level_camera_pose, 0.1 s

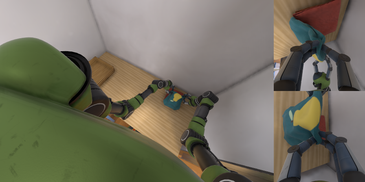R 451 817 347, -17 75 64, 42 -53 74, 0, tips 0 -12 144, 12 6 146, -12 3 146. L 341 816 410, 55 82 -15, 68 -34 65, 2, tips 0 11 144, 12 -8 146, -12 -8 146. Base. Camera 1008, 0 89 45, 100 0 0
R613704337483575564542447574000t500500500i500500500m500500500 L585704352555582485568466565002t500500500i500500500m500500500 B500500500

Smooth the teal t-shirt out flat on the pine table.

Rt500521489i500481490m500483491 L586704353556582485568466565000t500479489i500517492m500516492
